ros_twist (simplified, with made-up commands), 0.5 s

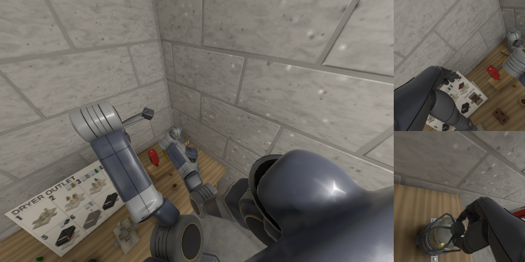R 508 -307 166, 1 0 -100, -36 -93 0, 13, tips 10 28 124, 16 67 125, 7 45 63, -10 43 56, -22 42 51. L 494 -32 470, 0 0 -100, -100 0 0, 96, tips 15 12 123, 21 -106 124, 4 -106 125, -13 -107 122, -28 -104 102. Base. Camera 101 -52 835, 60 -44 -67, -59 -81 0

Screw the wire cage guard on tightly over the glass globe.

right_twist: {linear: {x: 0.000, y: 0.000, z: -0.001}, angular: {x: 0.01, y: 0.01, z: -0.36}}
right_gripper: {position: 0.000}
right_thumb: {thumb_x: 0.003, thumb_y: 0.001, thumb_z: 0.000}
right_index: {index_x: 0.000, index_y: 0.000, index_z: 0.000}
right_middle: {middle_x: 0.000, middle_y: 0.000, middle_z: 0.000}
right_ring: {ring_x: 0.000, ring_y: 0.000, ring_z: 0.000}
right_little: {little_x: 0.000, little_y: 0.000, little_z: 0.000}
left_twist: {linear: {x: 0.001, y: 0.000, z: 0.000}, angular: {x: 0.00, y: 0.00, z: 0.00}}
left_gripper: {position: 0.096}
left_thumb: {thumb_x: 0.000, thumb_y: 0.000, thumb_z: 0.000}
left_index: {index_x: 0.000, index_y: 0.000, index_z: 0.000}
left_middle: {middle_x: 0.000, middle_y: 0.000, middle_z: 0.000}
left_ring: {ring_x: 0.000, ring_y: 0.000, ring_z: 0.000}
left_little: {little_x: 0.000, little_y: 0.000, little_z: 0.000}
cmd_vel: {linear: {x: 0.000, y: 0.000}, angular: {z: 0.000}}
